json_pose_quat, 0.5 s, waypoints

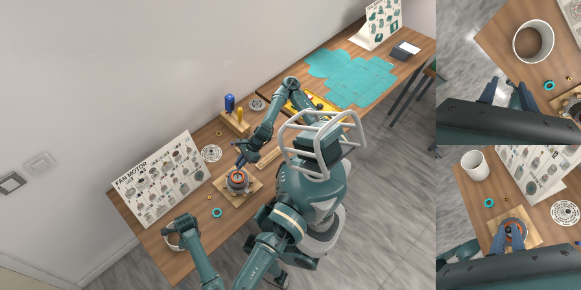R 347 13 979, 28 47 -84, 87 -50 1, 13. L 320 414 961, 0 0 -100, 39 -92 0, 43. Base. Camera -11 625 2147, 35 -46 -82, -83 -56 -4
{"right": {"position": [0.347, 0.013, 0.979], "rotation": [0.141, -0.829, -0.482, -0.248], "gripper": 0.013}, "left": {"position": [0.320, 0.414, 0.961], "rotation": [0.001, -0.980, -0.198, 0.001], "gripper": 0.043}, "base": [0.000, 0.000, 0.000]}

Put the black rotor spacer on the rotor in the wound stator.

{"right": {"position": [0.347, 0.014, 0.931], "gripper": 0.000}}
